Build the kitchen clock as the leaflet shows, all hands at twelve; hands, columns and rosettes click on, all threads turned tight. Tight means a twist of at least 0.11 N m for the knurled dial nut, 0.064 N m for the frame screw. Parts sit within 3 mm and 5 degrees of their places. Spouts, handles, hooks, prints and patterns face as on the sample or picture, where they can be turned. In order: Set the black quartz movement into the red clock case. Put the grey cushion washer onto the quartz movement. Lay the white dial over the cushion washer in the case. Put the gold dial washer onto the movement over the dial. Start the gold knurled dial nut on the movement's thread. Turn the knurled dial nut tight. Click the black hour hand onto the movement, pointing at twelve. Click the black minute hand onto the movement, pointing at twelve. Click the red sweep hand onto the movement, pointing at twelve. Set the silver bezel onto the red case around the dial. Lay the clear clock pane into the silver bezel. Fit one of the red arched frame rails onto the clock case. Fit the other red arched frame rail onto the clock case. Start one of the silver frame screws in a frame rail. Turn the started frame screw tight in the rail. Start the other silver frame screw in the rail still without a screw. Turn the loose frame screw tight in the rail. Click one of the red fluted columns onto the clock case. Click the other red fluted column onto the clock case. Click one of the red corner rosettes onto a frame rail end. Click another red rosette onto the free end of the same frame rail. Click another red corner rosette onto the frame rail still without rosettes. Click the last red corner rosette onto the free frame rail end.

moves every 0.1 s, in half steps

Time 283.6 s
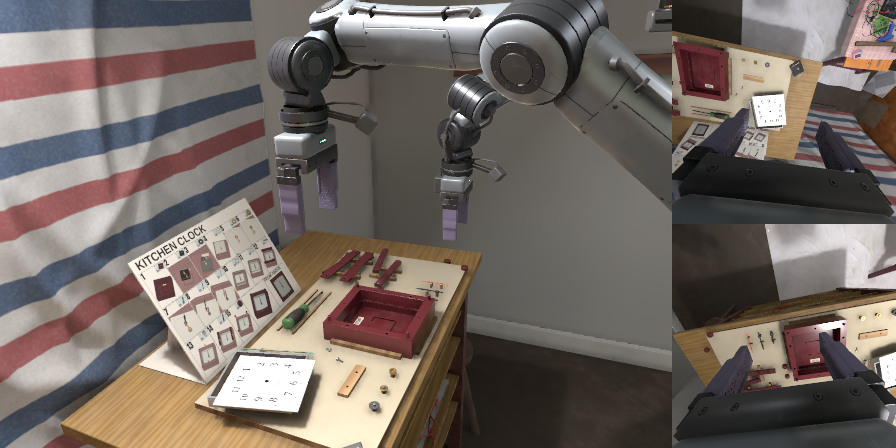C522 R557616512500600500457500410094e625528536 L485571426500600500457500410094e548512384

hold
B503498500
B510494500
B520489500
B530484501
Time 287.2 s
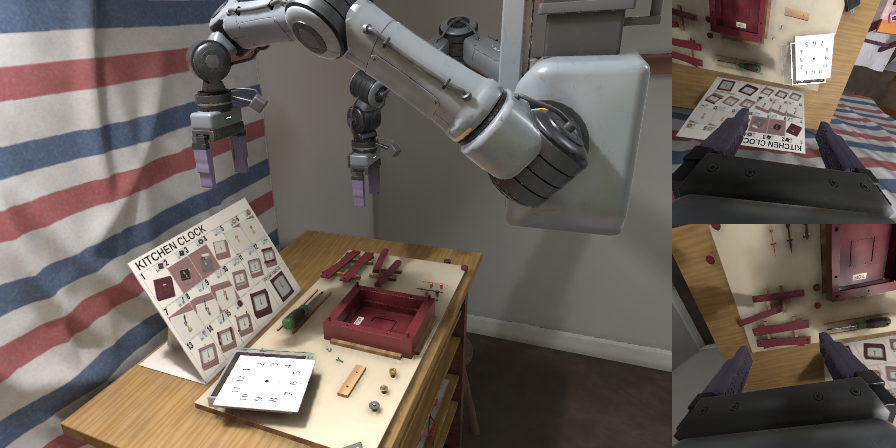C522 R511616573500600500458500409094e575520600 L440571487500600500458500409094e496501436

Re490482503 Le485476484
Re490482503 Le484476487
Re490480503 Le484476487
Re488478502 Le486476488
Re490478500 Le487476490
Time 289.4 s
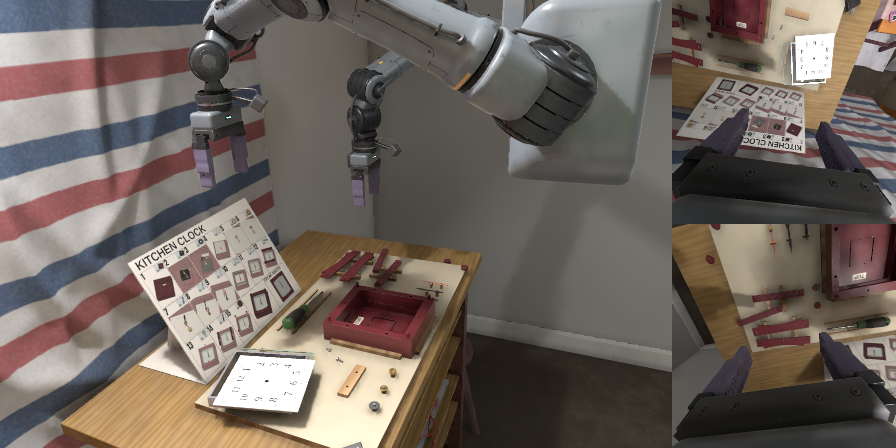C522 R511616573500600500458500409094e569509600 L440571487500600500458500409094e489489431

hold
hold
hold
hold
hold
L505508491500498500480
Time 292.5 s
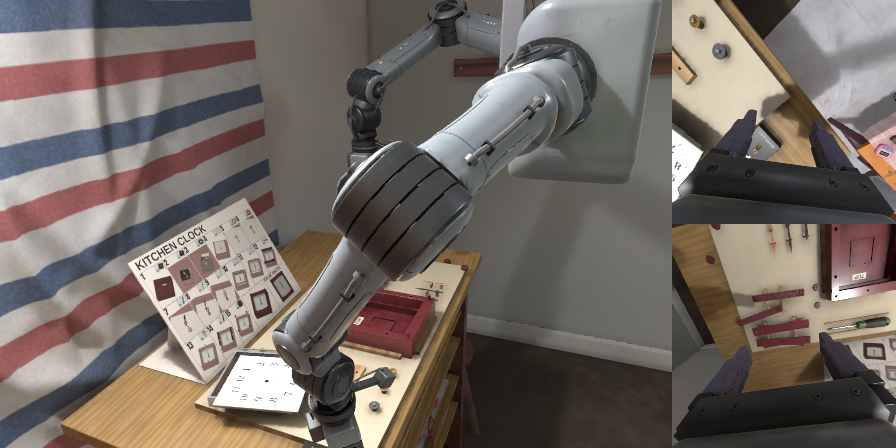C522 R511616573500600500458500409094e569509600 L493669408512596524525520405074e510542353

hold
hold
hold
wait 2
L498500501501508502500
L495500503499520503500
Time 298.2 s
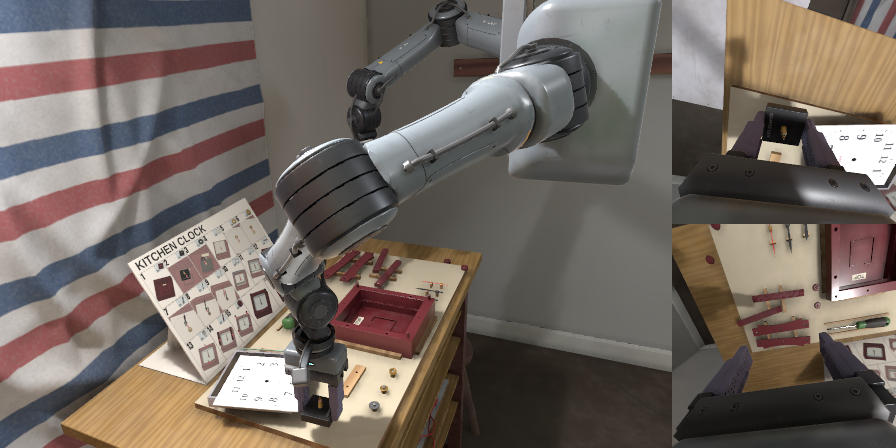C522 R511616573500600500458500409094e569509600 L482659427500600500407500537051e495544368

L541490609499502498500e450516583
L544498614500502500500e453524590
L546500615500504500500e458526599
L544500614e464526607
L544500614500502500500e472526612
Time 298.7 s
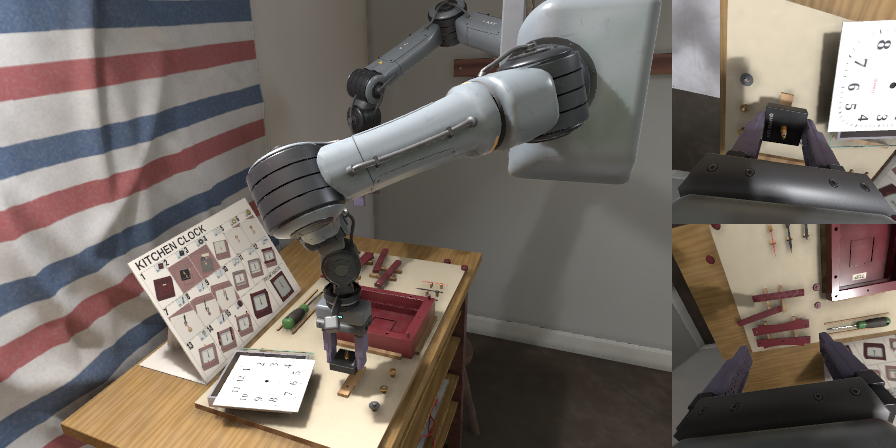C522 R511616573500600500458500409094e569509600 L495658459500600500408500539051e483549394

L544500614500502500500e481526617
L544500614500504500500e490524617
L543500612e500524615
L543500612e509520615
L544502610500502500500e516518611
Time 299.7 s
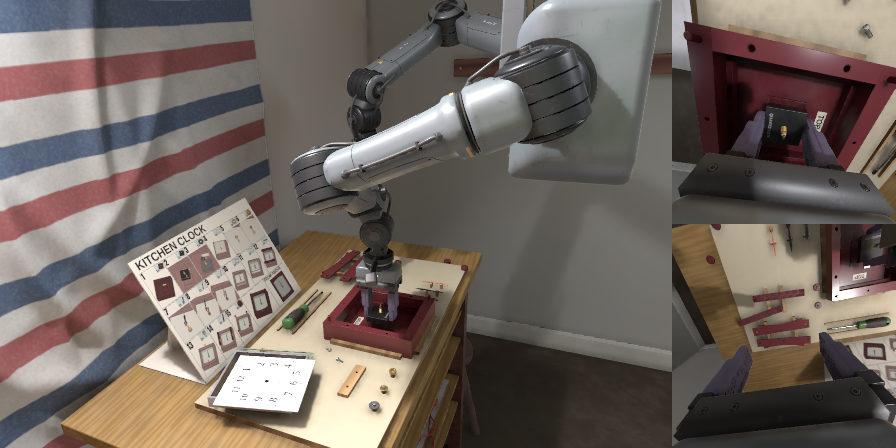C522 R511616573500600500458500409094e569509600 L514667508501600500409501542051e489563447

L502522504
hold
hold
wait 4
L497504499498500501500
L497508499
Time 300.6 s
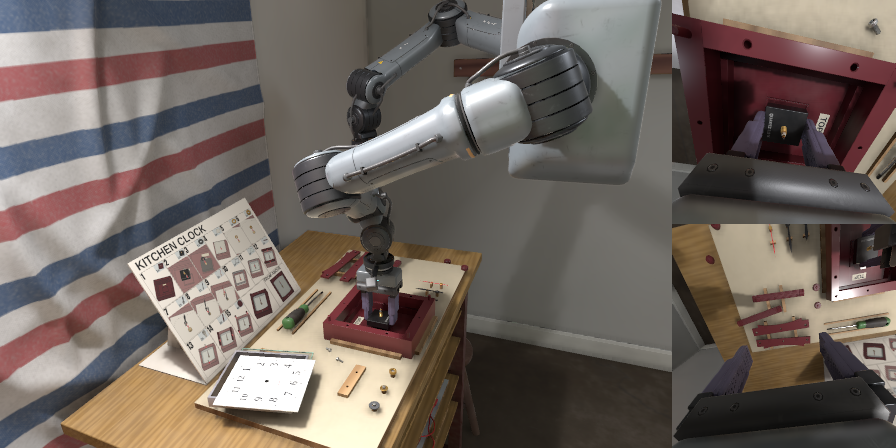C522 R511616573500600500458500409094e569509600 L514669508500600500409500542051e490565448

L500512500
L500514500
L500510500
hold
hold
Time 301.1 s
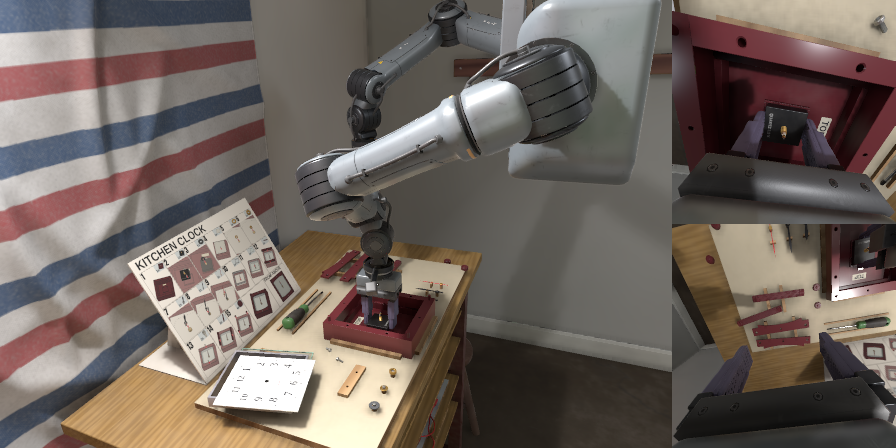C522 R511616573500600500458500409094e569509600 L513672508500600500409500542051e491566448

hold
hold
hold
L501500497
hold
hold
hold
L500500500500500500515
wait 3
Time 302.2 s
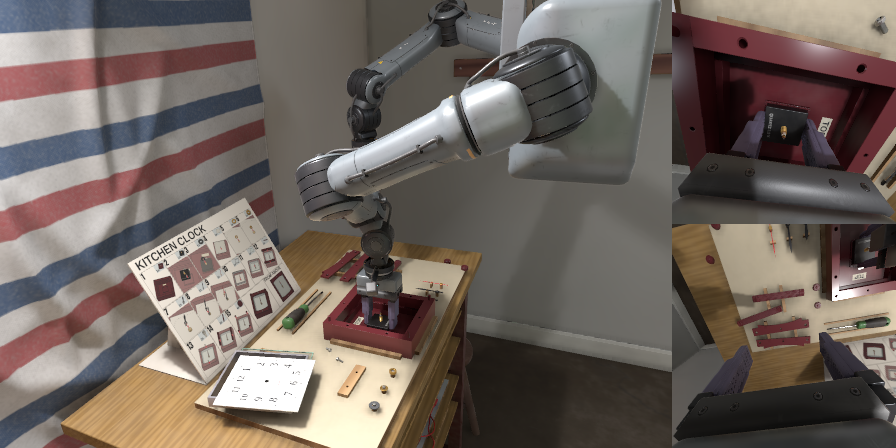C522 R511616573500600500458500409094e569509600 L514672508500600500409500542058e491566448

hold
hold
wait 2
R504504498500490500460e503510505 L499480494
R510508498500478500460e510522513 L498460486500498500470
R518516496500458500460e514530516 L493448461500492500500
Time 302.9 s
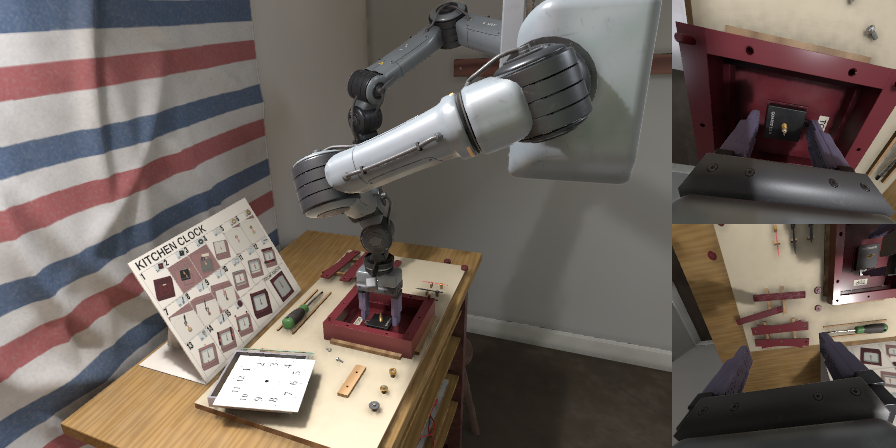C522 R512617573500600500466500406094e570512602 L513667507500600500409500542066e489564446

R529526496500440500500e516526515 L491446434500486500500
R534532493500424500460e514512511 L488464402500478500500
R539534493500416500460e517516512 L485488381500474500500
R541534492500412500468e520524515 L484500371500472500500
R541534492500410500500e524536518 L485500368499470498500
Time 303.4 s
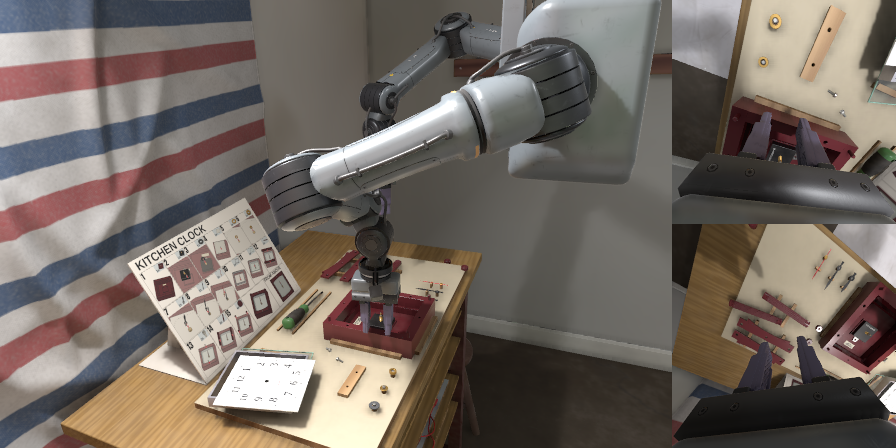C522 R522625571500600500537500407029e575518606 L510659479500600500402499522036e482559419

R539534493500410500500e519530513 L485500368497470499500
R541536492500410500500e521534512 L484502371500472500500
R541536492500410500500 L485506381500474500500
R541536492500412500500e519526509 L488514398500478500500e534480403
R540534495500412500500e520526510 L490532430500484500500
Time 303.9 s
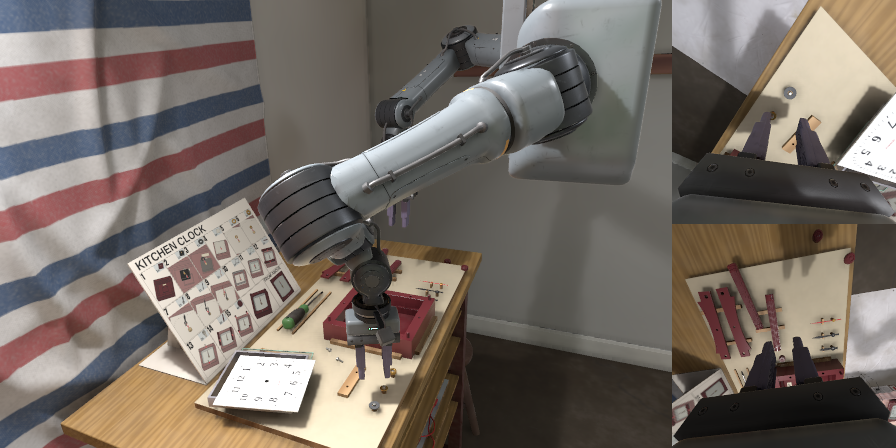C522 R533635569500600500595500468026e581526609 L506661446500600500400500496036e488554384

R541534492500410500500e514520507 L493544457500490500500
R540534495500410500500e519528509 L498530481e509510487
R540534495500410500500e524530509
R539534493500410500500e526534508
R539534493501412502500e525530506 L500500500
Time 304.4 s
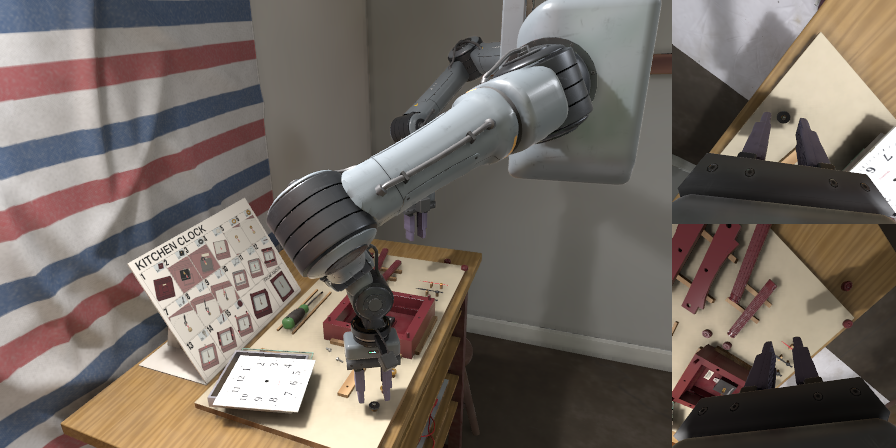C522 R544645567500600500586500551026e587534611 L505667440500600500400500492036e491555380

R536532492501420502500e518518505
R531528495500432500500e520524504
R521518497500452500500e520520504
R514512498500470500500e510510502
R504504498500486500500
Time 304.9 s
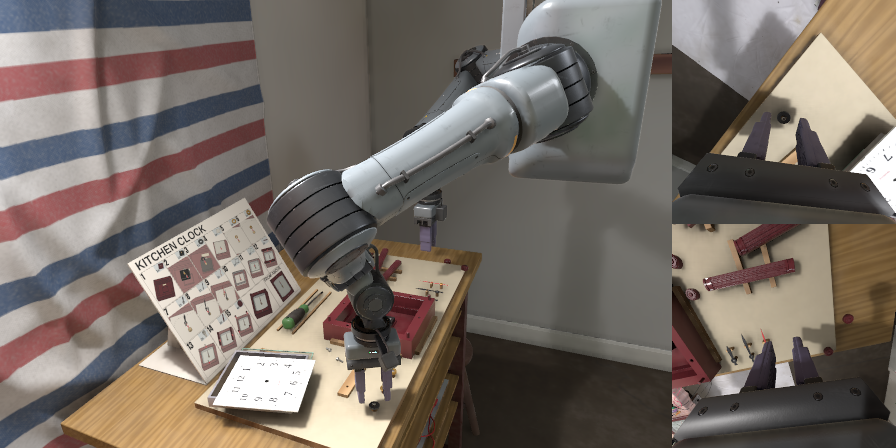C522 R551651566500600500546500589026e591539612 L505667440500600500400500492036e491555380

hold
hold
R500500500500500500500
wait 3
L500510500
L500518500
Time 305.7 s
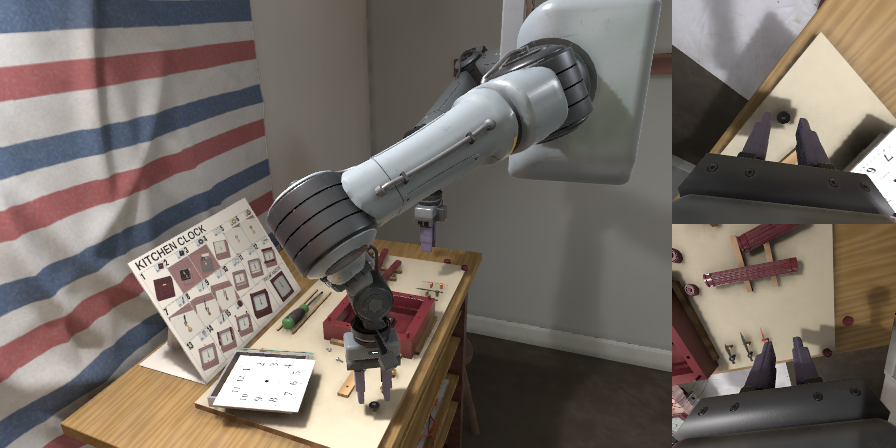C522 R551652566500600500544500590026e591540612 L505668440500600500400500492036e491555380

L502520499
L502518499
L500512500
hold
hold
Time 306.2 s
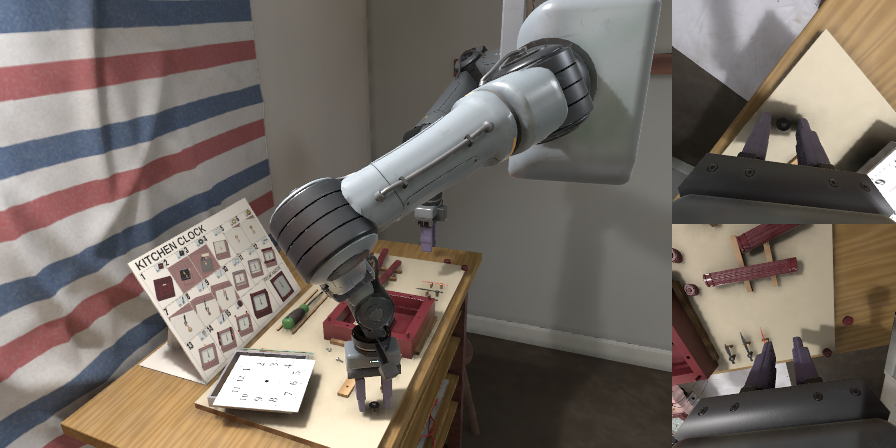C522 R551652566500600500544500590026e591540612 L505671440500600500400500492036e491557381

L500500500499500498464
hold
hold
hold
hold
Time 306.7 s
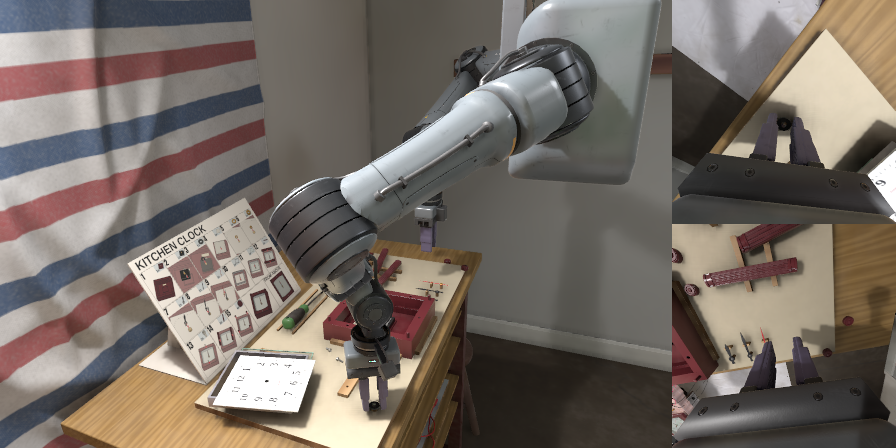C522 R551652566500600500544500590026e591540612 L505671440501600499400500492020e491557381

hold
hold
hold
L500486500
L502468504
L501448517500502500500
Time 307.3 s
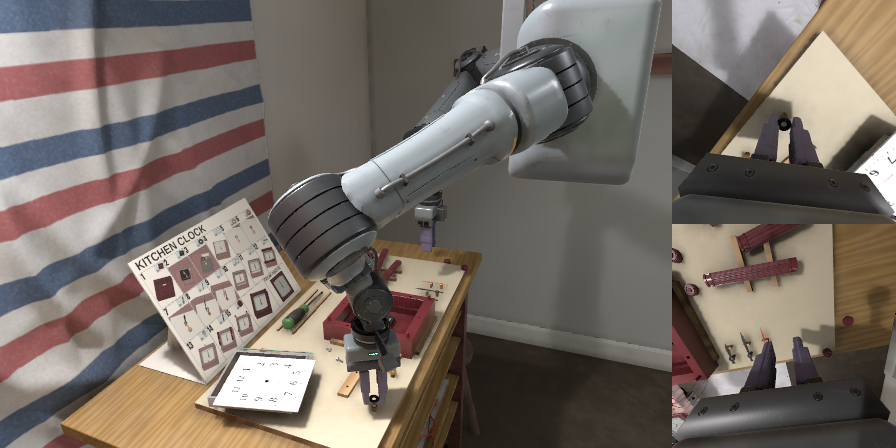C522 R551652566500600500544500590026e591539612 L505667440500600500400500492019e491556380

L505434535500508500500
L508442565500514500500e469484556
L512464589500520500500e461498593
L513484610500524500500e464512618
R501500502 L516496620500524500500e474520631
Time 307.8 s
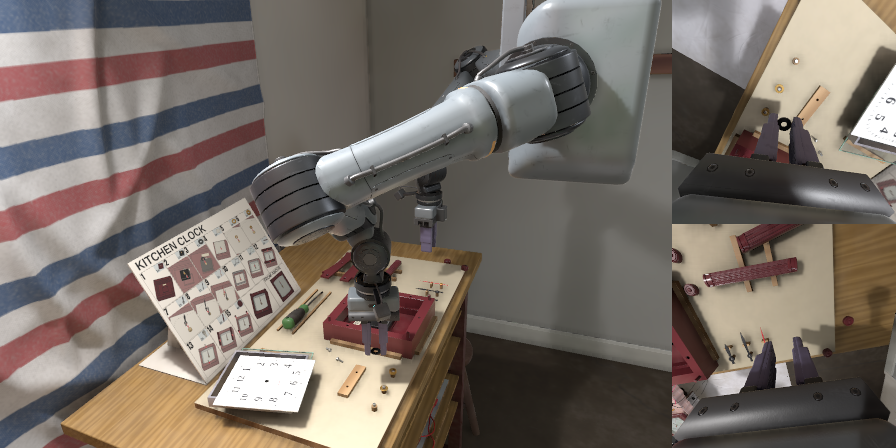C522 R551652566500600500544500590026e591539612 L508656463500600500400500509019e483554398

L516500625500526500500e485516635
L518500626500528500500
L518500624500526500500
L516502620500524500500
L515506610500524500500
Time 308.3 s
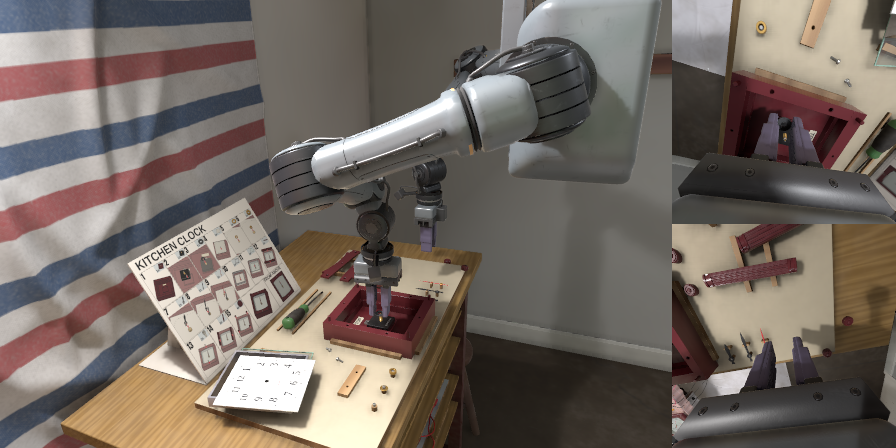C522 R551652566500600500544500590026e591539612 L513656498500600499406501534019e483558434

L513514591500520500500
L508526565503514501500
L504534538503508501500e519512537
L502524514
L500508504
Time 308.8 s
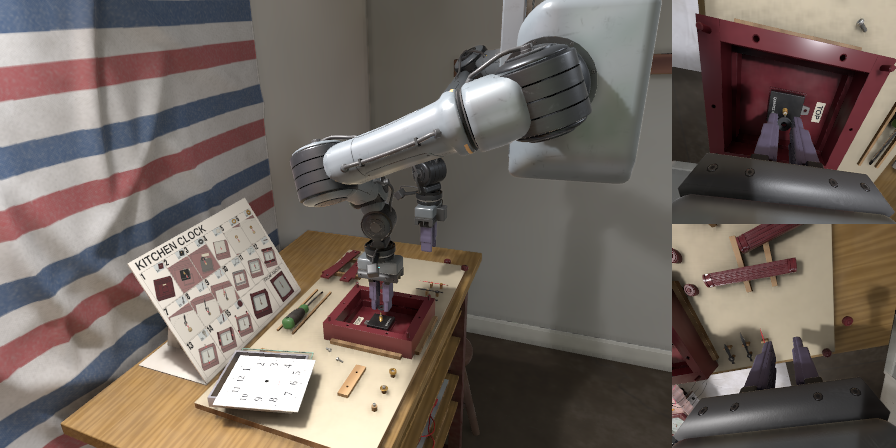C522 R551652566500600500544500590026e591539612 L515662510500600500409500542019e489561450

L500502500500500500500
L500500500
hold
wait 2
L496502491
L493504485
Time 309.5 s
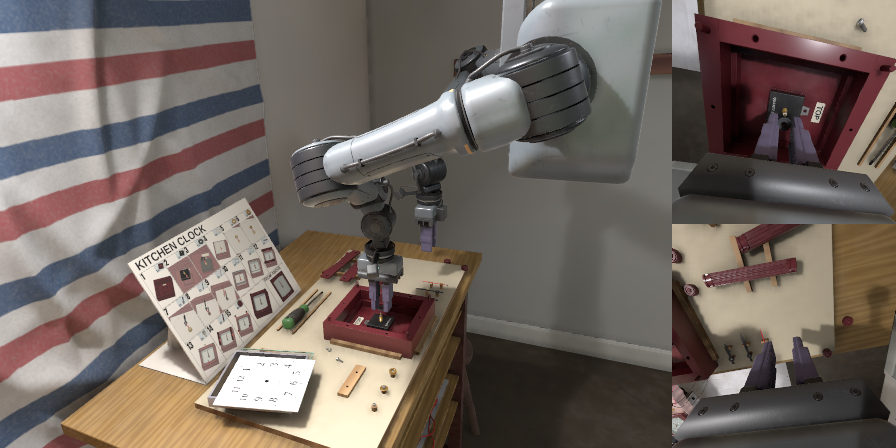C522 R551652566500600500544500590026e591539612 L514662510500600500409500542019e489561449

L495510489
L498516496
L500520500
L500522500
L502522499
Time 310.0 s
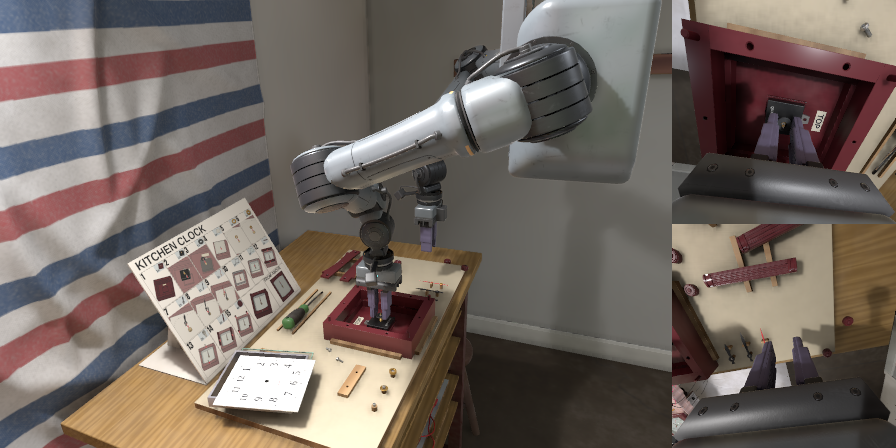C522 R551652566500600500544500590026e591539612 L513667508500600500409500542019e490563448

L502518499
L500510500
hold
hold
L501500502500500500513
hold
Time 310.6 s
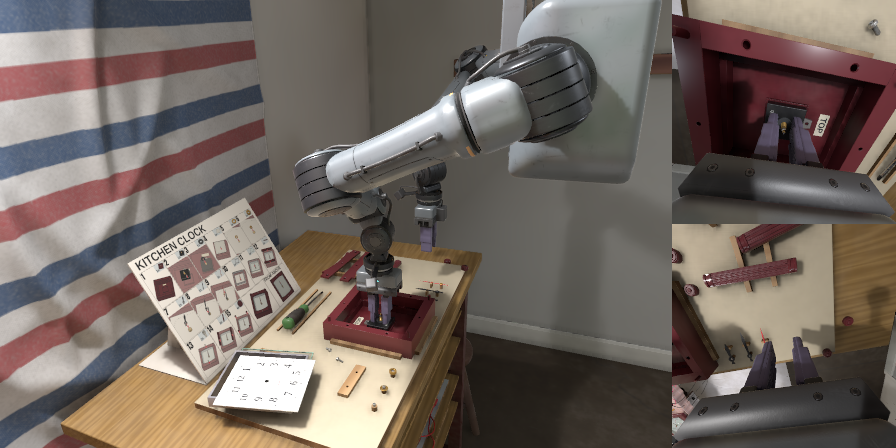C522 R551652566500600500544500590026e591539612 L514669508500600500409500542019e490565448

L500500500
hold
hold
hold
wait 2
L499478498504496498500
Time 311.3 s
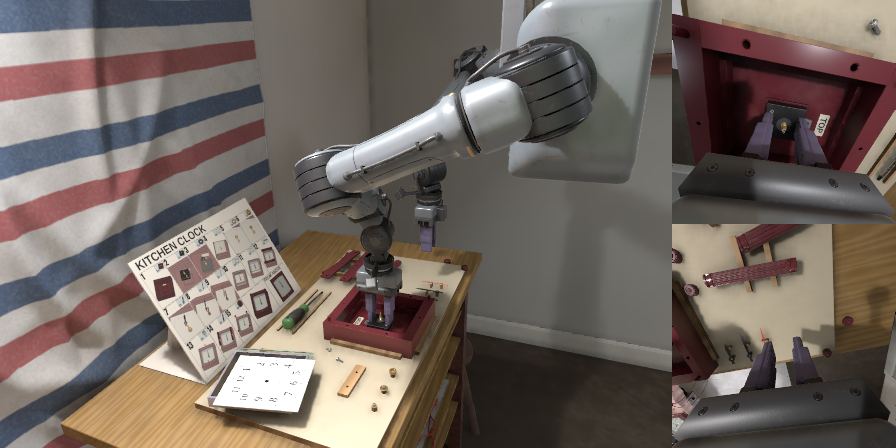C522 R551652566500600500544500590026e591539612 L514669508500600500409500542032e490565448

L497456493510488498490
L487452482520474495500
L484460474529458491500
L481478465540444486500e482506345
L477492460547434483500
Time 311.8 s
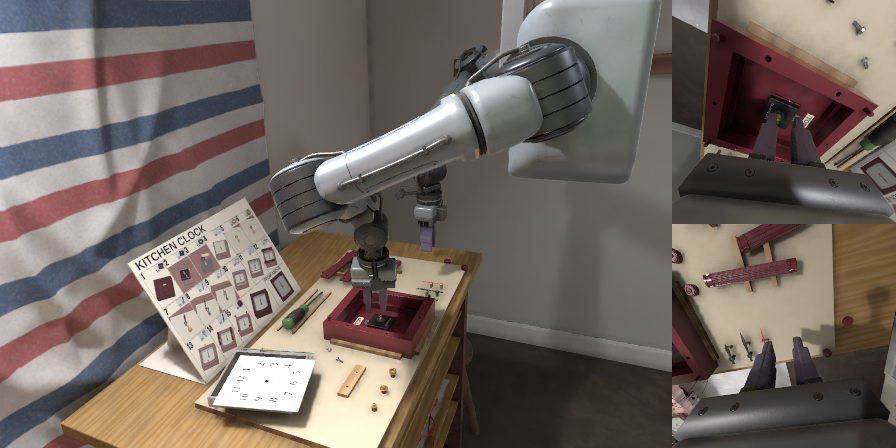C522 R551652566500600500544500590026e591539612 L510659503503597523401500512022e484563422

L473496455550430484500
L469494457552430485500
L468494455552430485500
L464494451552428483500e569514378
L463494449552428485500e567514407
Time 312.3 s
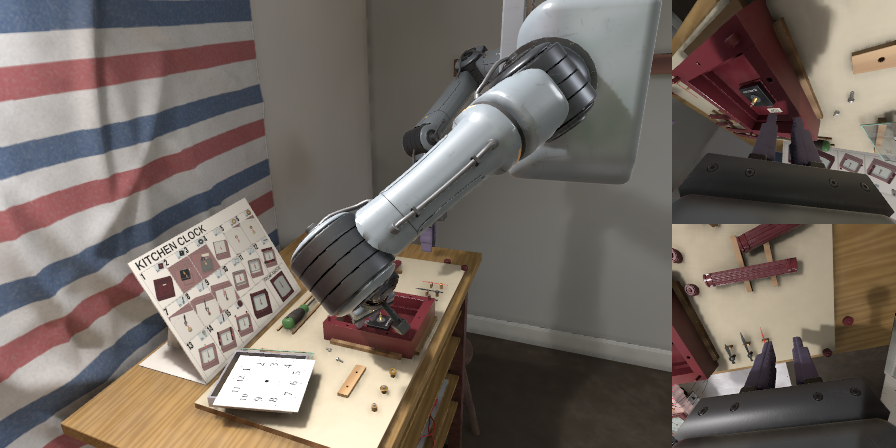C522 R551652566500600500544500590026e591539612 L502657490487576563416525452022e497568379

L460494448553428486500
L461494445551428485500
L461494443551428485500
L462494441551428487500
L463496440551428487500e550554503
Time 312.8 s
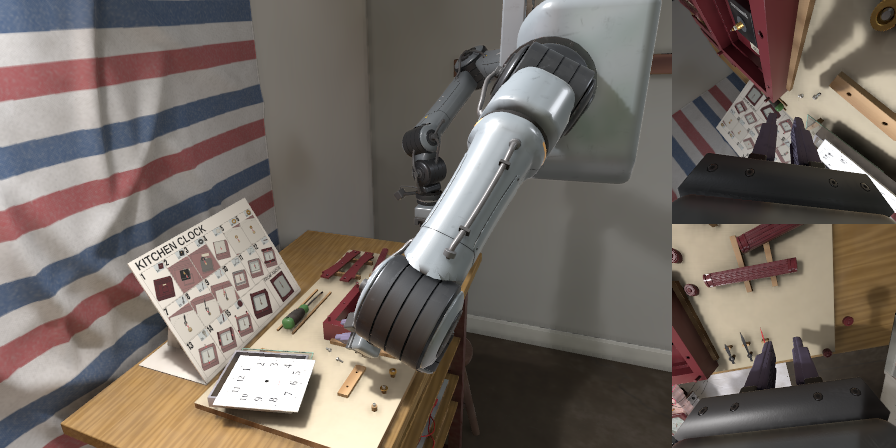C522 R551652566500600500544500590026e591539612 L491655475447547571466564432022e514577367

L464498437552428485500
L464498437552428485500
L468498435551428485500
L468500435549428486500e575560518
L472504440544434486500e588556514
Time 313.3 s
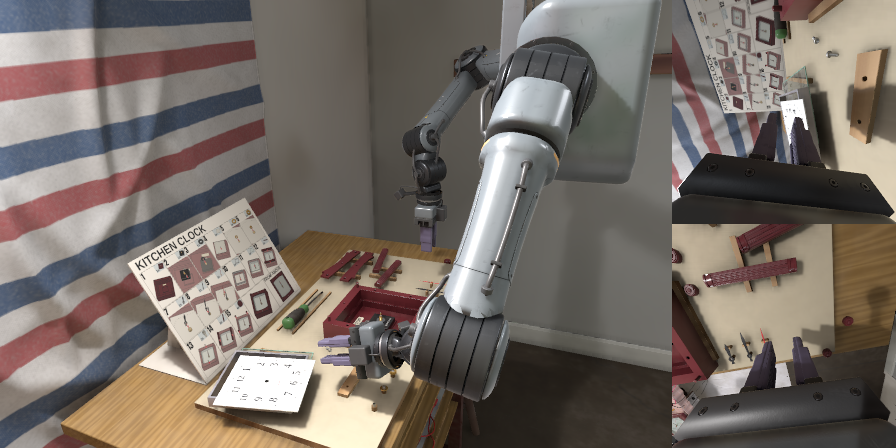C522 R551652566500600500544500590026e591539612 L481653457413529540515593466022e530591370

L479512446539444489500e588548514
L484522461527460492500e570538518
L492530477515476495500e550528519
L498520490508488498500
hold
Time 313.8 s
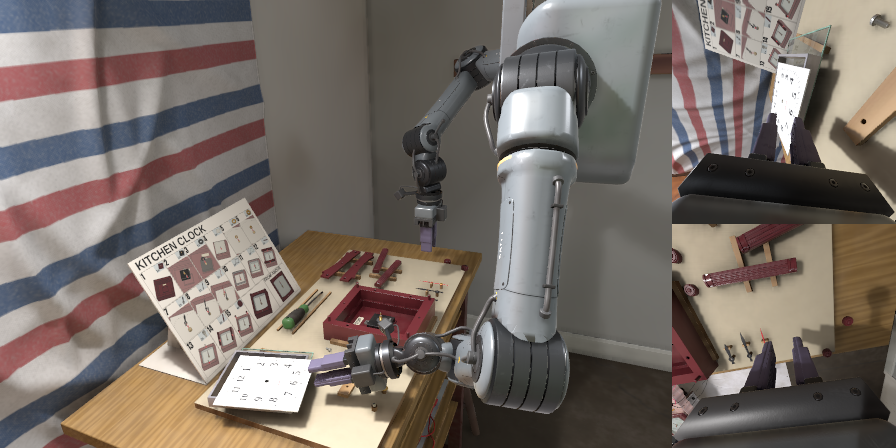C522 R551652566500600500544500590026e591539612 L477658448406529517529596495022e546600374

hold
hold
hold
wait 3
L498526501e520510510
L494548501499500498500e527518521
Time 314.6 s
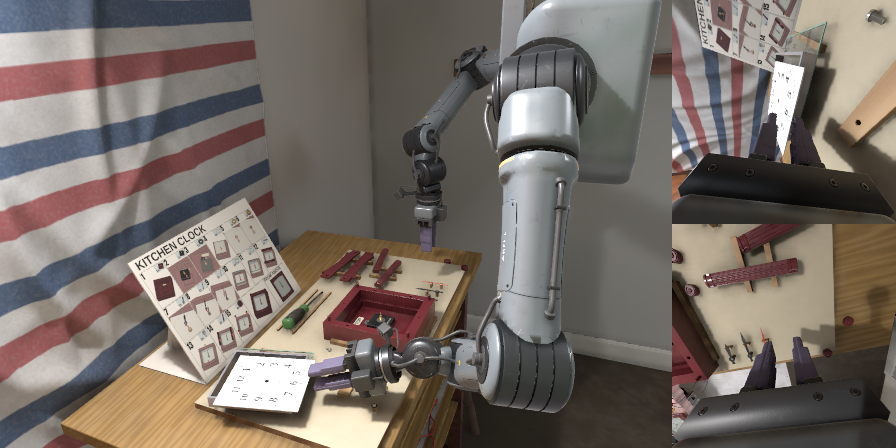C522 R551652566500600500544500590026e591539612 L477662448406529517529596495022e547601375

L488534503
L478508504
L473500504
L479506503
L490504502
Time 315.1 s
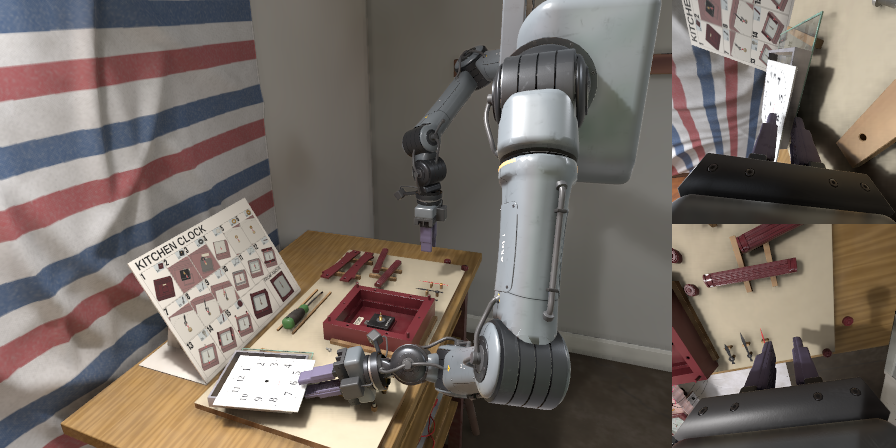C522 R551652566500600500544500590026e591539612 L471665449406530517529595495022e547603378

L496500502
hold
L500500500500500500478
hold
hold
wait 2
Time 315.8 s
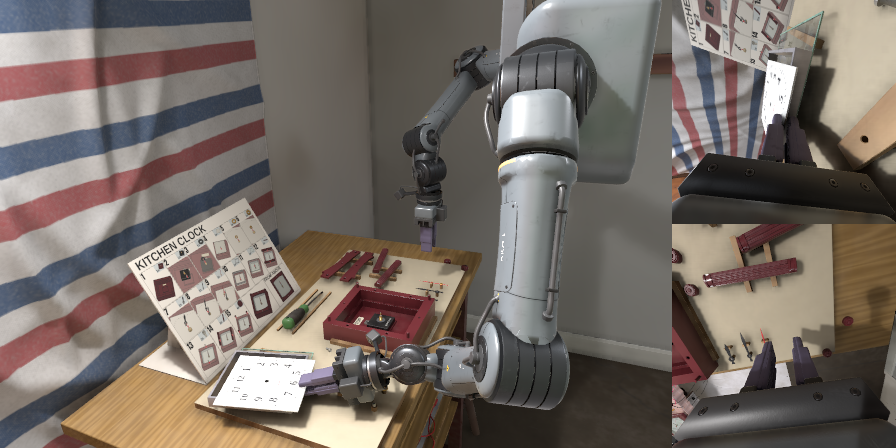C522 R551652566500600500544500590026e591539612 L471665449406530517529595495005e547603378

hold
hold
hold
hold
hold
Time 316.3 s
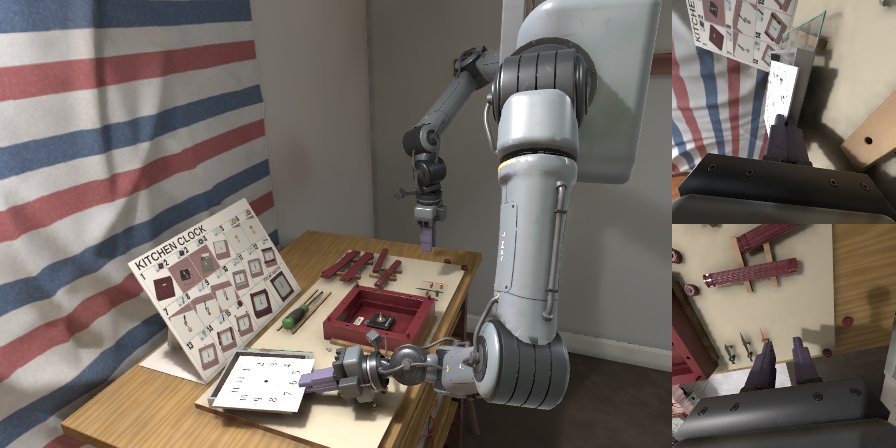C522 R551652566500600500544500590026e591539612 L471665449405528517528596495004e547603378

L502496499
L500482500
L496462502
L495448504
L495442504
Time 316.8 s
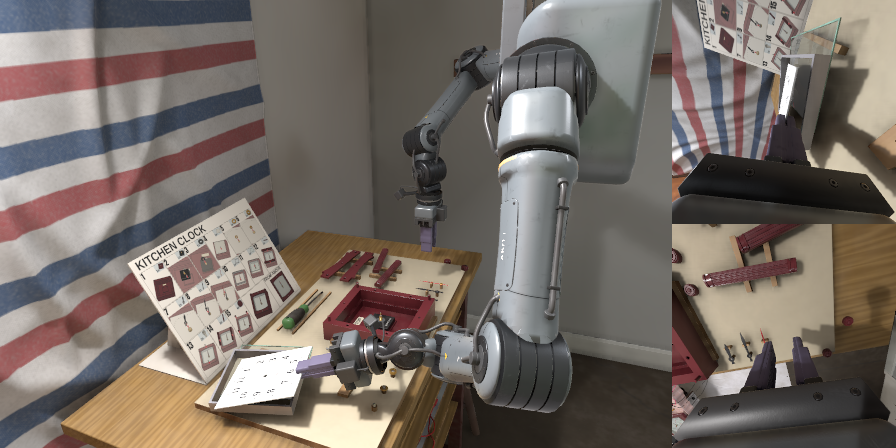C522 R551652566500600500544500590026e591539612 L470655449406529517529596495001e546601375

L496438502e483480477
L509432511499502498500e501488482
L526428528499504498500e526500490
L551444549497506495500e553516511
L569464569497510493500e564530530
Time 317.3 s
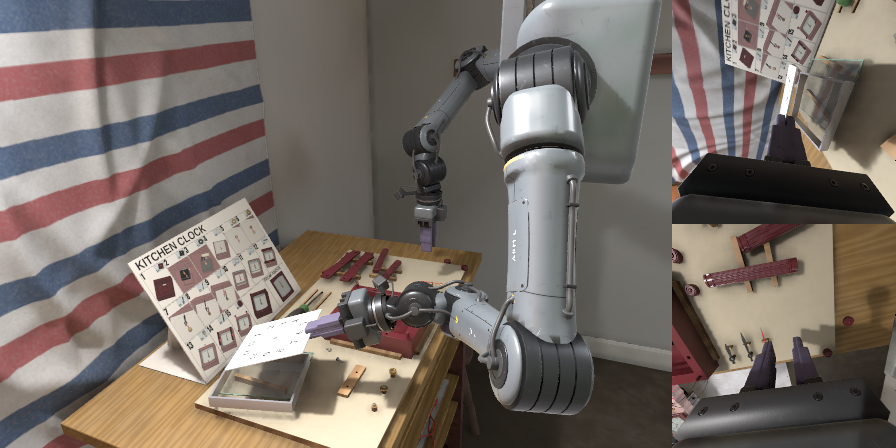C522 R551652566500600500544500590026e591539612 L476639455407533519532595493001e550599372

L585486584498512492500e579536547
L594498589498512490500
R500500500 L598502593498512490500e574530565
L597502596498514490500e585524569
L596504594497514488500e578518570
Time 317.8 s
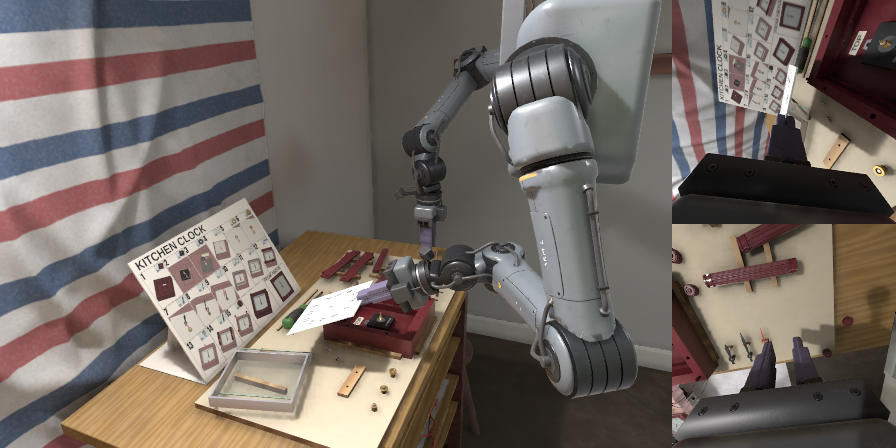C522 R551652566500600500544500590026e591539612 L504638483415543530540590485001e572608388

L596504593497514488500e560512569
L588502585498512490500e564502563
L576504573498510492500e569494554
L554508550497508495500
L533510529
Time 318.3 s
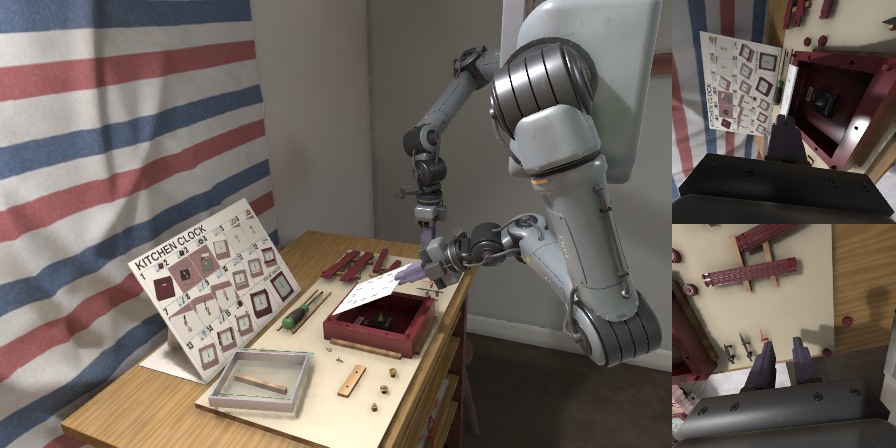C522 R551652566500600500544500590026e591539612 L524639502421550536545587479001e589609404

L515506513499502498500
hold
hold
hold
hold
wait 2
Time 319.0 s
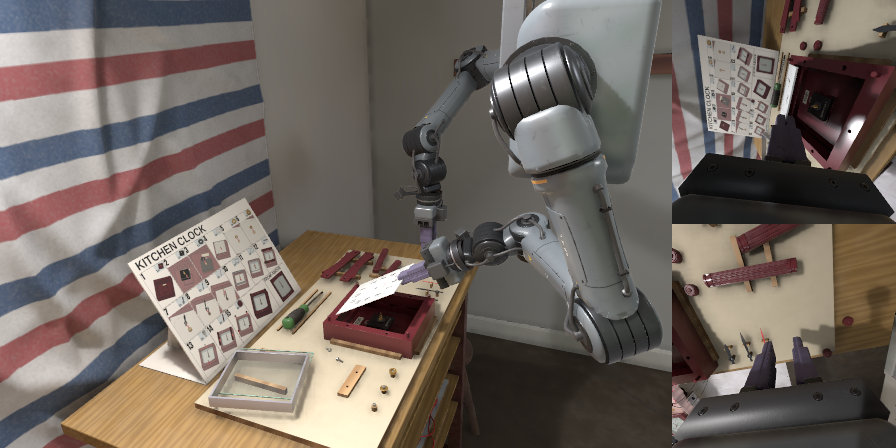C522 R551652566500600500544500590026e591539612 L525639503422551536546586478001e590609406

L500510500499502503500
L501520502495502504500
L501520502495500503500
L502514504496500502500
L502508504
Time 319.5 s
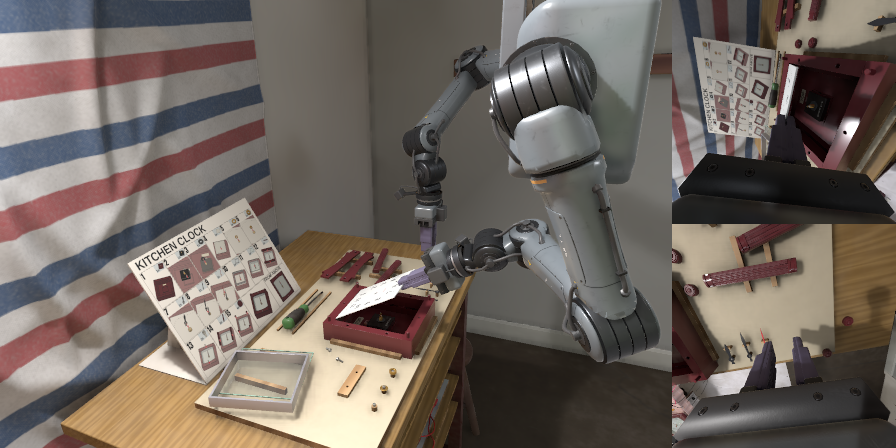C522 R551652566500600500544500590026e591539612 L525643504421550535544586475001e590609406

L502504504
L501504502502500499500
L499506498504500498500
L500508496505500497500
L499510494505500497500
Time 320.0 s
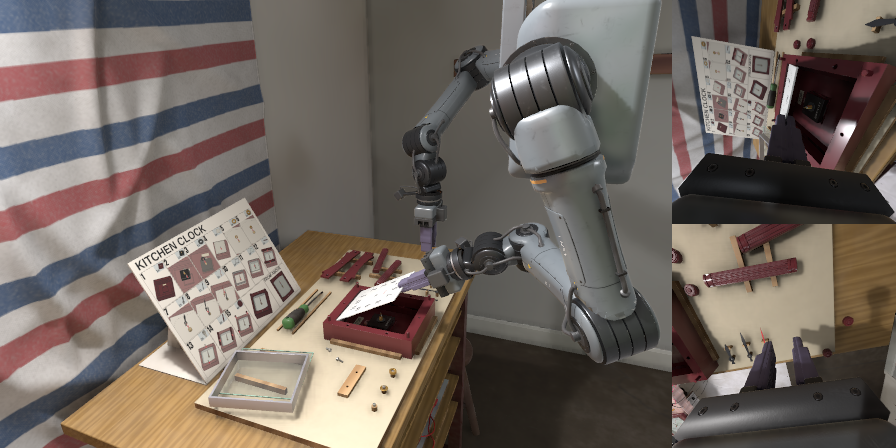C522 R551652566500600500544500590026e591539612 L526645503421550536545587477001e589609406

L497514497504500498500
L496516502
L498516501
L498516501500500500512
L498512501
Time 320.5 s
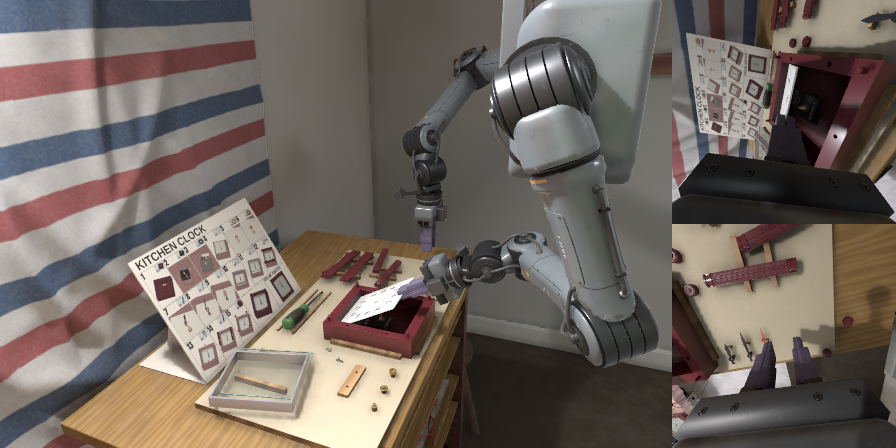C522 R551652566500600500544500590026e591539612 L525649503422550537545587479001e588609405

hold
hold
hold
hold
L500500500499500498500
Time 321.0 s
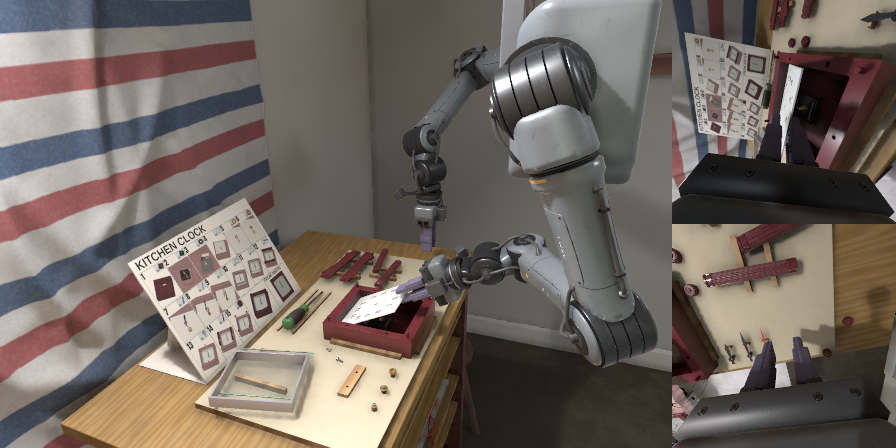C522 R551652566500600500544500590026e591539612 L525650503422550537545587479013e588609405

L505510497497500493500
L511520495494500487500
L515532493492500482500
L515538493490500478500e501500506
L513534494492500482500
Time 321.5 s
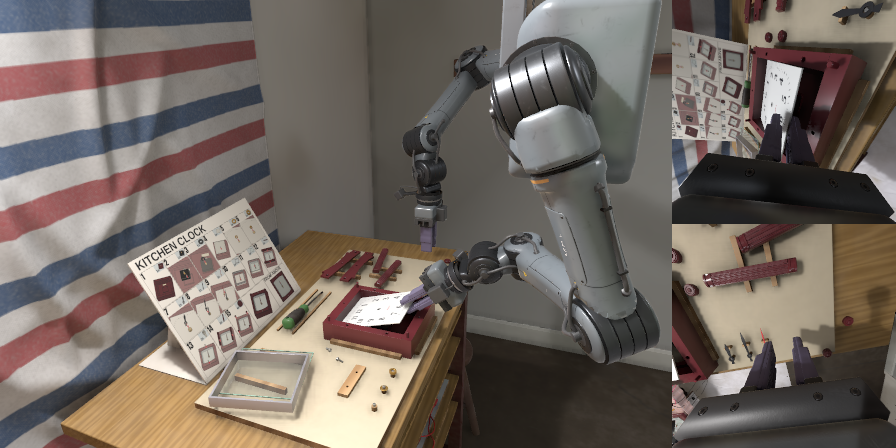C522 R551652566500600500544500590026e591539612 L528657502430564533558577473013e590609406

L509526496495500489500
L509512496497500495500
L507498497
L507492497
L507492497
